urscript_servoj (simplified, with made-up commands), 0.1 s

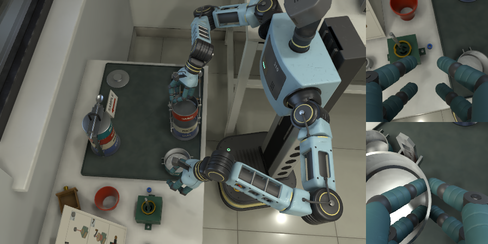R joints 59 33 -60 124 -131 88 -48, 462 -17 176, 47 32 -82, 57 -82 0, 0, tips 18 -6 130, 19 6 131, -19 7 130, -19 -6 130. L joints 47 81 -33 116 -94 71 -82, 511 328 235, 52 -23 -82, -40 -92 0, 21, tips 18 19 131, 19 -19 131, -19 -19 131, -19 19 131. Torso joints 719. Base. Camera 548 710 1260, -8 -50 -87, -99 15 0
right: servoj([1.0238, 0.5712, -1.0394, 2.1697, -2.2803, 1.5415, -0.8458])
right: rq_move(255)
right: set_thumb([0.018, -0.006, 0.130])
right: set_index([0.019, 0.006, 0.131])
right: set_middle([-0.019, 0.007, 0.130])
right: set_ring([-0.019, -0.006, 0.130])
left: servoj([0.8192, 1.4173, -0.5735, 2.0166, -1.6430, 1.2393, -1.4287])
left: rq_move(206)
left: set_thumb([0.018, 0.019, 0.131])
left: set_index([0.019, -0.019, 0.131])
left: set_middle([-0.019, -0.019, 0.131])
left: set_ring([-0.019, 0.019, 0.131])
set_torso([0.719])
set_base([0.000, 0.000, 0.0000])

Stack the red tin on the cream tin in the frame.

right: servoj([0.9487, 0.5988, -1.1040, 2.1606, -2.3734, 1.4523, -0.8477])
right: set_thumb([0.019, 0.020, 0.113])
right: set_index([0.019, -0.033, 0.097])
right: set_middle([-0.019, -0.032, 0.099])
right: set_ring([-0.019, 0.031, 0.099])
